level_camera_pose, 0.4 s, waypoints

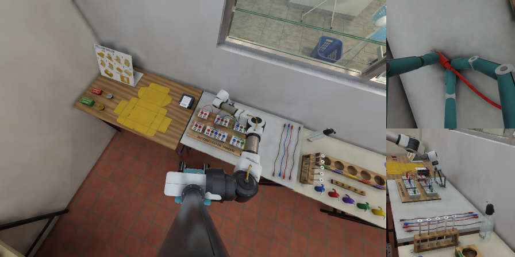R 338 1140 644, 39 91 12, -88 41 -25, 13, tips 0 -25 201, 6 4 199, -6 3 199. Base. Camera 1156, 0 93 36, 100 0 0
R584785411539591512412541475013t500500500i500500500m500500500 B500500500

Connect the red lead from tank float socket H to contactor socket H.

R585785411541590512413543475000t500506499i499499500
